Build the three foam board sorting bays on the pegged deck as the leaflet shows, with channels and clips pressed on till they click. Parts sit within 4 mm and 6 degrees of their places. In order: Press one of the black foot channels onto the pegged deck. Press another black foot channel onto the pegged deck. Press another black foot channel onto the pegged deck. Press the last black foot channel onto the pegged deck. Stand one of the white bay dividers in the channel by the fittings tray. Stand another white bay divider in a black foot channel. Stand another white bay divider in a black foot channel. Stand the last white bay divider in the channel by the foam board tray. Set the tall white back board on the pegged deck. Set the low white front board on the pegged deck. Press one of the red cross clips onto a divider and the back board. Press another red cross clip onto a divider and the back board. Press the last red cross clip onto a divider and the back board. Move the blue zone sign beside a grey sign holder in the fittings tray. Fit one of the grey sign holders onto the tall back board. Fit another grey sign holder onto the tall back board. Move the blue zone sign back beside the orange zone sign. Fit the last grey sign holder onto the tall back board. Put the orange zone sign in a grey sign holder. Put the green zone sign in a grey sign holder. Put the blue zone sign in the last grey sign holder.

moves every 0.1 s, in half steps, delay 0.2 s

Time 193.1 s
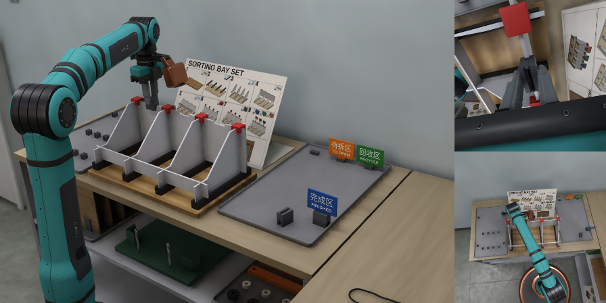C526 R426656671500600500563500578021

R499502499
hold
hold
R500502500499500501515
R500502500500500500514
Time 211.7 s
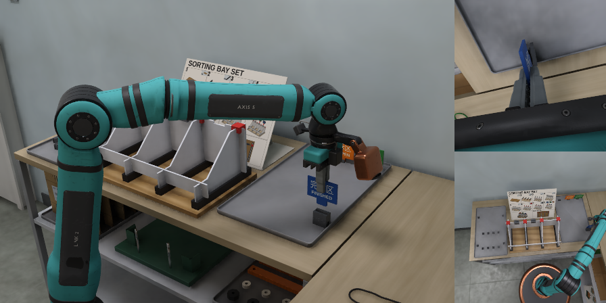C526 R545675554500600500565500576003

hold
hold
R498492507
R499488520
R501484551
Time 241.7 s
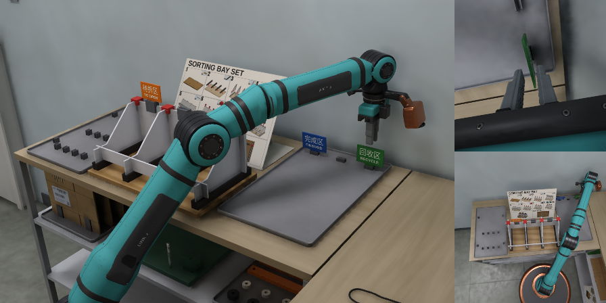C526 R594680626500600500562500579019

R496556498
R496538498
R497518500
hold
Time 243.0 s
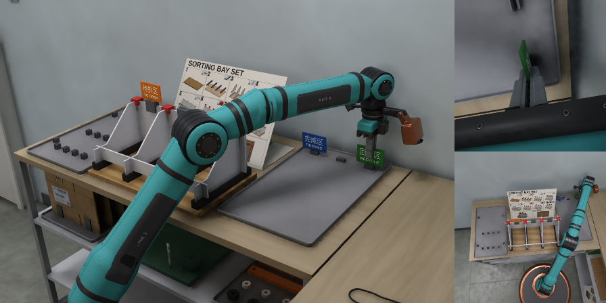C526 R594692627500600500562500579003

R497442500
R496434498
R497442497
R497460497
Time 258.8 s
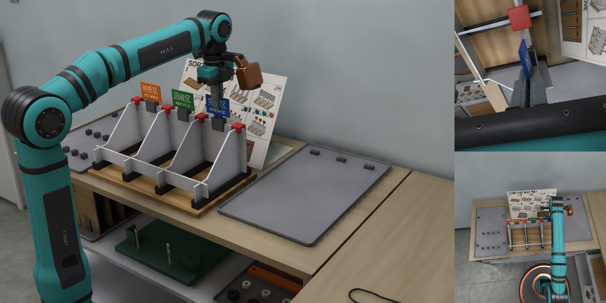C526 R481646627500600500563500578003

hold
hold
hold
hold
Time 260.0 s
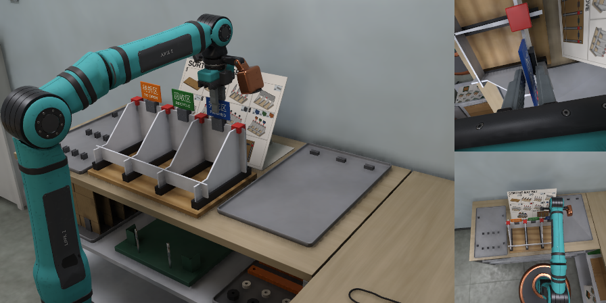C526 R481648627500600500562500578017

R497474500
R497448500
R497420497
R489396486
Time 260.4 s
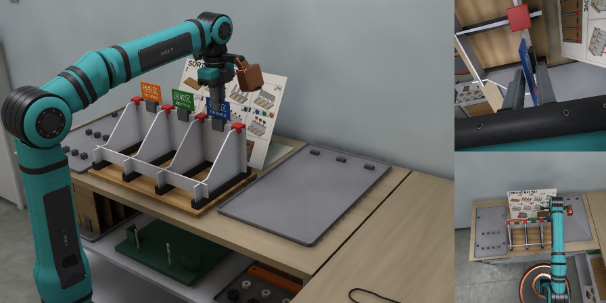C526 R481645627500600500562500578017

R473384465
R453390442500500500540
R437406422500500500540
R427440412500500500540
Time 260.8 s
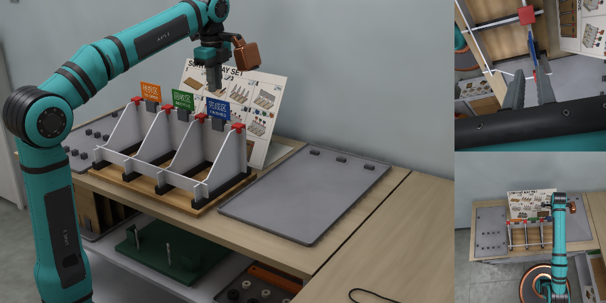C526 R479628624500600500563500578019

R426480410500500500540
R437510425500500500540
R459526448
R478526471
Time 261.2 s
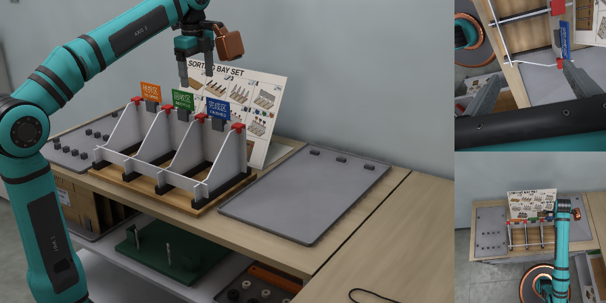C526 R467620609501600500563499578101

R490516487499500501500
hold
hold
hold
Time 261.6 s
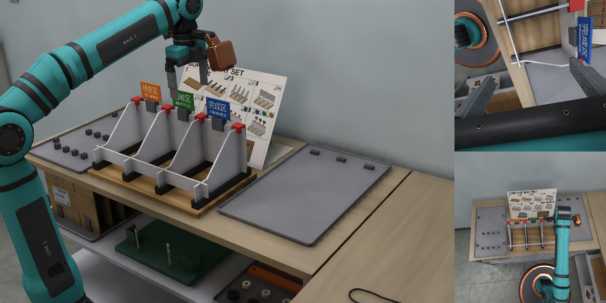C526 R463623604500600500563500578110

hold
hold
hold
hold
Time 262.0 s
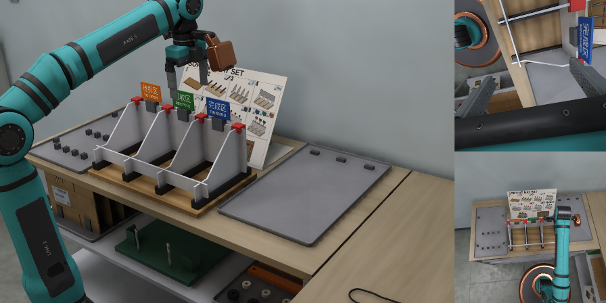C526 R463623604500600500563500578110

hold
hold
hold
hold
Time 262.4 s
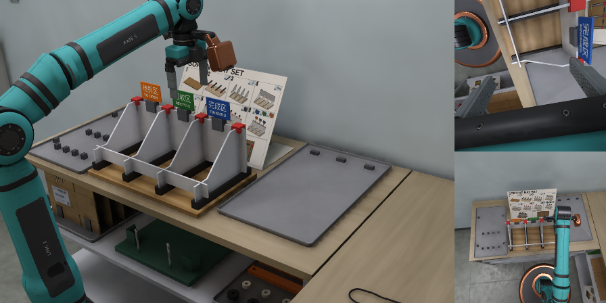C526 R463623604500600500563500578110

done
